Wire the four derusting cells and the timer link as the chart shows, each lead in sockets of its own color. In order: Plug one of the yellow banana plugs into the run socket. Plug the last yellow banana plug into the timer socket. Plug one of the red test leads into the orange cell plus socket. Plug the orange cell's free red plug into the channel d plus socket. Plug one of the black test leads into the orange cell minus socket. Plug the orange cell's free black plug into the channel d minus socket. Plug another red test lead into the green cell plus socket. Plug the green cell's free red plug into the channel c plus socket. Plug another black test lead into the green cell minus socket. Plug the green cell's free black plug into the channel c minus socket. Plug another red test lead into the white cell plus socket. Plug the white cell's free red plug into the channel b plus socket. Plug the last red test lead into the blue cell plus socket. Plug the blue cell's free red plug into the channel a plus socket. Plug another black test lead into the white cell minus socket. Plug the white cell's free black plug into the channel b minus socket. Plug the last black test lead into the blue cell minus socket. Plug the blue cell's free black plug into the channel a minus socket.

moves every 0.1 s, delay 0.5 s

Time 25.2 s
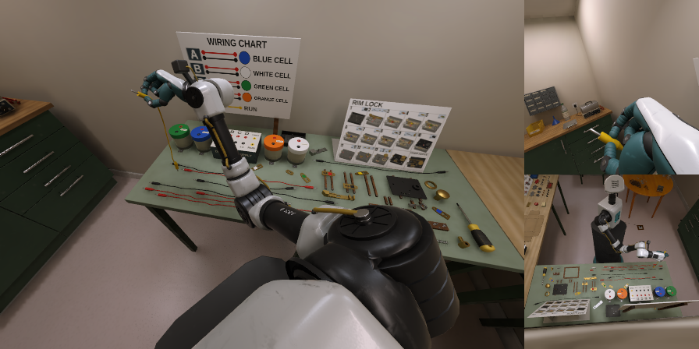C550 R414562369412539472457461581000t518535606i519555609m506545562r490543556l478542551e495607309 E462550

R509565496501497490500
R524559493506498489500
R525543493507498492500t502512493i503488491
R515521495t501507496i502492494
R504504498t501508496i502491494
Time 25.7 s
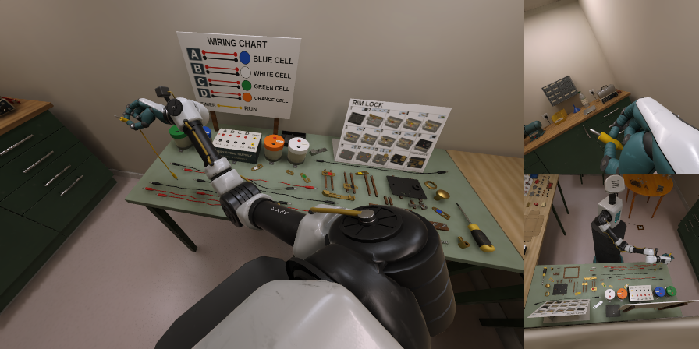C550 R393584368418534454445474579000t518535606i519555609m506545562r490543556l478542551e488602307 E462550

R500498498501500499500t501507497i502492495
hold
hold
R503501498501500499500
R521511493507499497500
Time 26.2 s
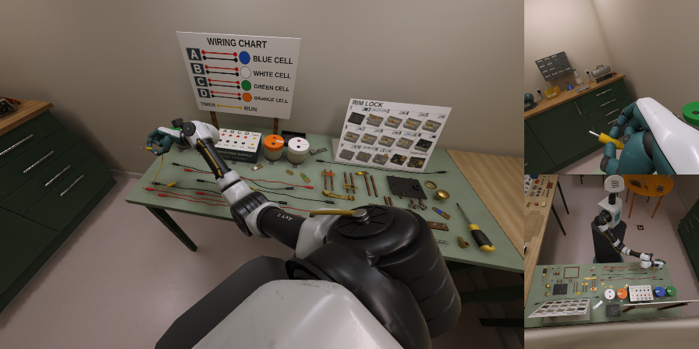C550 R400609366425547454439477576000t518535606i519555609m506545562r490543556l478542551e494610304 E462550

R540522486514498493500
R555528480518497491500
R557526478519496489500t502509495i501490493
R556528478518495487500t502511494i501489492
R555531480518494485500t502513493i502487491
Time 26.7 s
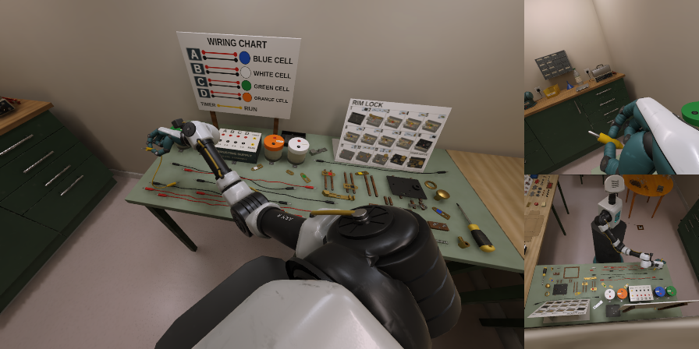C550 R401609366425548454439477576000t518534606i520555609m506545562r490543556l478542551e495610304 E462550

R553534482516494484500t502514492i503486490
R553535485514494482500t502516491i503485489
R554535485513495481500i504484488
R554532485513495480500
R555529483513494480500t502517491
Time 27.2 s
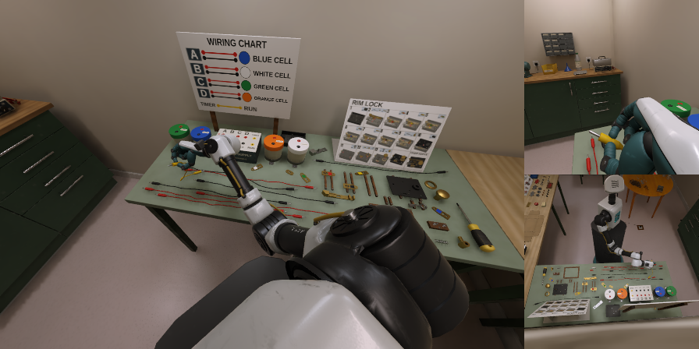C550 R424622359436569467431468565000t518534606i519555608m506545562r490543556l478542551e511624295 E462550

R557525482512494479500
R559521481513494478500
R561516481514493478500
R561509484516491477500
R560503490520490477500
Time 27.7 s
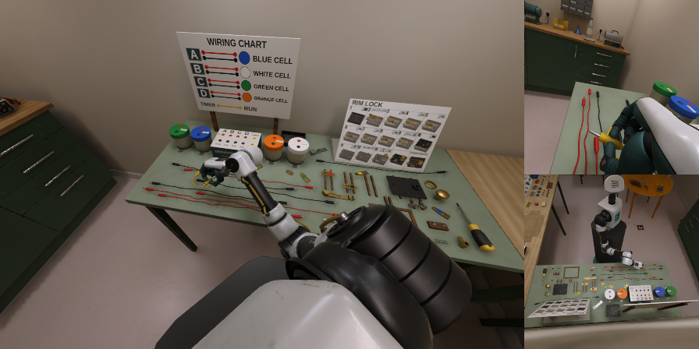C550 R451640352462591482418476552000t518535606i519554608m506545562r490543556l478542551e529630286 E462550

R548496508526487479500
R533492528531484483500
R511487547533484489500
R495486556531486494500
R484483560529488498500
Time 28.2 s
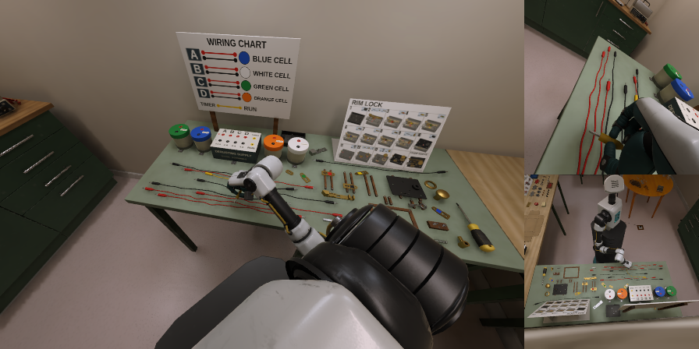C550 R481650345497600502408497539000t518535606i519554608m506545562r490543556l478542551e548632277 E462550

R481482560528489499500
R479479558527490500500
R479476557527492501500
R481474554526494502500
R483474549524495501500
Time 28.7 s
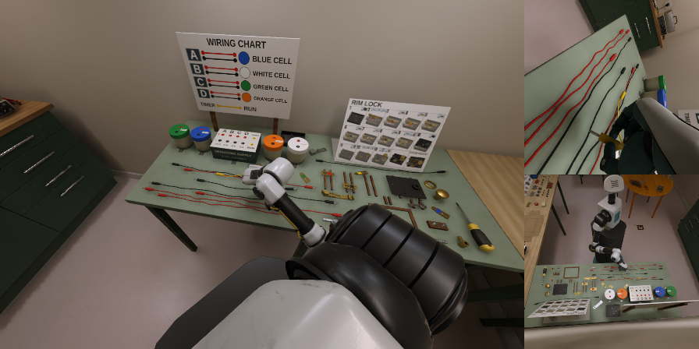C550 R494646361514586549402506518000t518535606i519554608m506545562r490543556l478542551e556630276 E462550

R485475542521496501500
R487476536519497501500
R490479529516498501500
R493483521513499500500
R496488512508500500500
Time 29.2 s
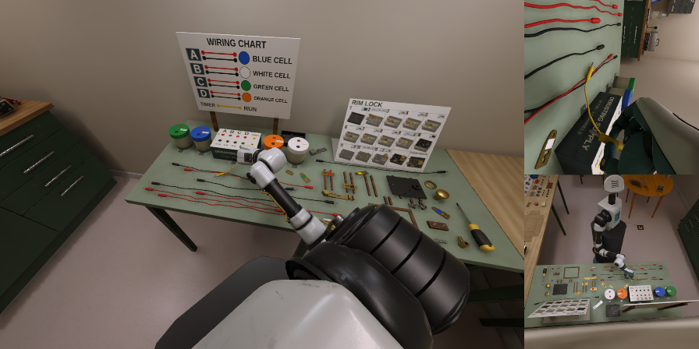C550 R486635390505556582400501505000t518535606i519554608m506545562r490543556l478542551e548629287 E462550

hold
hold
hold
hold
hold
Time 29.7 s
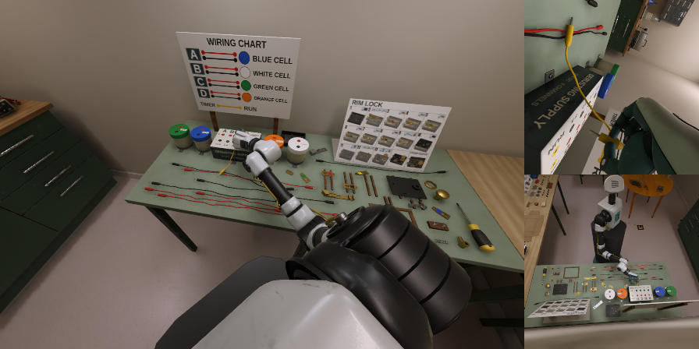C550 R481624407500530595400500500000t518535606i519554608m506545562r490543556l478542551e541627294 E462550

R501499499
hold
hold
hold
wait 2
R500500499
